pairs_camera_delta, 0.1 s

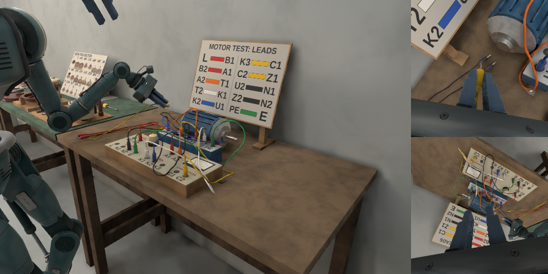R -204 -249 594, 31 67 67, -95 25 19, 20. L -171 -139 1198, 73 57 38, -27 75 -61, 11. Base. Camera 456, 0 -93 -37

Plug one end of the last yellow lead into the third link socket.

R: position x=+0 y=+0 z=+0 | L: position x=+1 y=-10 z=-42 rotation rx=+11.3 ry=+8.2 rz=+6.5 grip=-11 | base forward=+0 left=+0 turn_left=+0.0
